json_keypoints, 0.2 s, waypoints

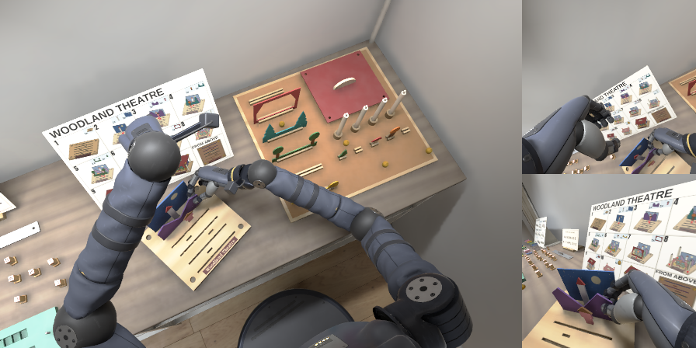R 590 20 79, -9 71 -69, 97 21 9, 0, tips 15 41 124, 24 54 125, 8 53 126, -10 43 56, -22 42 51. L 610 25 385, 0 0 -100, -100 0 0, 30, tips 15 -24 124, 21 -69 126, 4 -69 125, -12 -70 122, -27 -72 109. Base. Camera 249 28 1083, 28 -19 -94, -56 -83 0
{"right": {"points": [600.8, -65.6, 162.1, 579.9, 18.0, 78.0, 599.4, 22.2, 79.8], "thumb": [15.2, 40.9, 124.4], "index": [24.3, 53.8, 124.9], "middle": [7.7, 53.1, 125.6], "ring": [-10.3, 43.1, 55.9], "little": [-22.3, 42.1, 50.9]}, "left": {"points": [609.7, 24.9, 504.9, 584.8, 24.9, 384.9, 634.5, 25.0, 384.9], "thumb": [15.1, -24.4, 124.4], "index": [21.0, -68.8, 125.6], "middle": [4.1, -69.2, 125.4], "ring": [-12.4, -70.2, 121.7], "little": [-27.4, -72.3, 109.3]}, "base": [0.0, 0.0, 0.000]}

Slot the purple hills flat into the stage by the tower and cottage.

{"right": {"points": [601.2, -66.1, 158.7, 580.2, 18.0, 75.1, 599.7, 22.2, 76.8], "thumb": [15.6, 39.3, 124.5], "index": [24.2, 55.7, 125.1], "middle": [7.8, 54.8, 125.6], "ring": [-10.6, 42.5, 55.7], "little": [-21.7, 41.6, 50.9]}, "left": {"points": [609.4, 24.8, 505.2, 584.8, 24.9, 385.2, 634.0, 24.9, 385.2], "thumb": [15.2, -24.4, 124.5], "index": [20.9, -69.0, 125.6], "middle": [4.1, -69.1, 125.4], "ring": [-12.5, -70.1, 121.7], "little": [-27.3, -72.1, 109.3]}, "base": [0.0, 0.0, -0.001]}
